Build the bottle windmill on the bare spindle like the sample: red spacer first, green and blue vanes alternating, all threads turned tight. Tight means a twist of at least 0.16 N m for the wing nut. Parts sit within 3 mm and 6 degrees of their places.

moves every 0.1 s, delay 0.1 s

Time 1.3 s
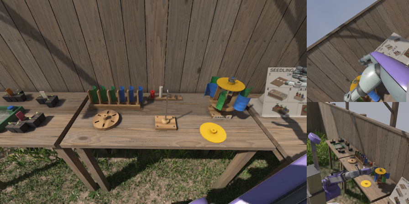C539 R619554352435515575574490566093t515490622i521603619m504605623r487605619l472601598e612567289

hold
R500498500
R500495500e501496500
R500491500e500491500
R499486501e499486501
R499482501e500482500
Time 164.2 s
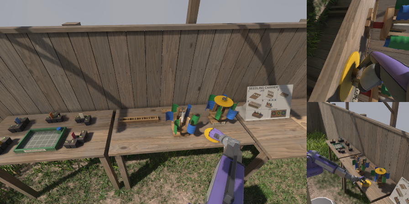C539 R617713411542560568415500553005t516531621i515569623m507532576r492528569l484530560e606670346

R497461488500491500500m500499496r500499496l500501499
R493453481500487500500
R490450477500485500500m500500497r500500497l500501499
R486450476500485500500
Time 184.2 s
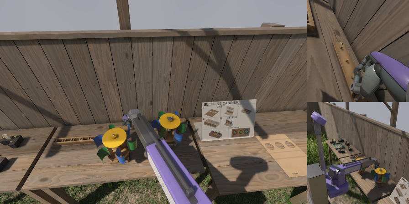C539 R444708439499600501435498576005t518529604i518565605m507532573r492529567l483531558e476654397

R486451486501492501500r500501498
R488449479501491501500
R491451474500491502500
R494453468500490502500
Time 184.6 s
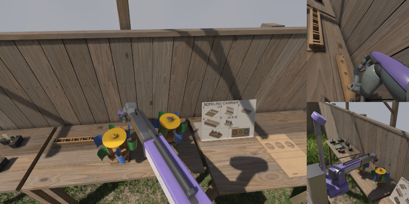C539 R438689433498600503427497569005t518529604i518566605m507533573r492529566l483531558e473639394

R496455464500489502500
R498459461501489501500
R499461459501488501500
R502465457500488502500
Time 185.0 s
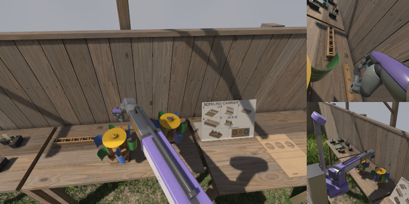C539 R436671418496600503418494557005t518529604i518566605m507533573r492529566l483531558e474624383

R504467454500487502500
R505471452500486502500
R506473450500486502500
R508478449500486502500
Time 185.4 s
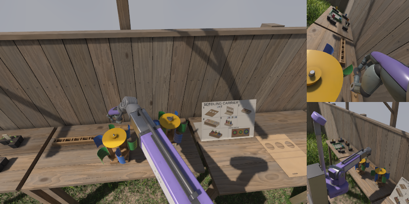C539 R436659400493600503409492541005t518529604i518566605m507533573r492529566l483531558e478614370

R510482449500485502500
R510489456500487502500
R508496465500489501500
R506504476500492501500
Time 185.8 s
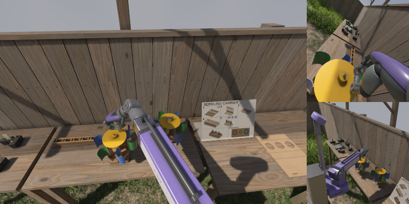C539 R439653381490599503403489524005t518529604i518566605m507533573r492529566l483531558e484609356

R504507487499495501500
R503508494499498500500
R502507498
hold
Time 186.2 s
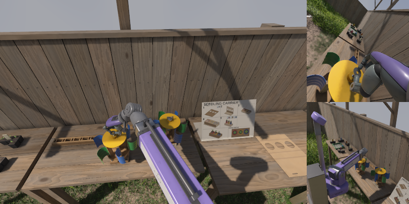C539 R440656376489599502402489518005t518529604i518566605m507533573r492529566l483531558e486611352

hold
R501499500
hold
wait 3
R502499500504500500500
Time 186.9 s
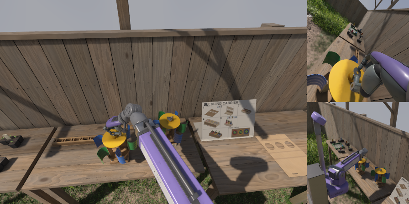C539 R440656376489599502402489518005t518529604i518566605m507533573r492529566l483531558e486612352

R502499500510500499500
R502500499512500499500
R502502499
R502503500
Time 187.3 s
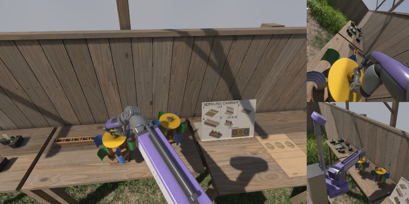C539 R440657377490599514402488517005t518529604i518566605m507533573r492529566l483531558e486613347

R502504500
R501505500
R501505499
R501504500
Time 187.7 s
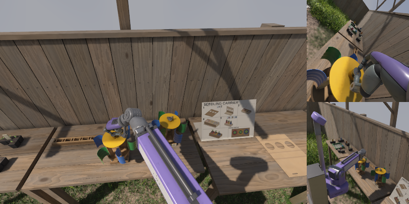C539 R440659377490599514402488517005t518529604i518566605m507533573r492529566l483531558e486614347

R501504500
R501504500
R502504499
R502503499
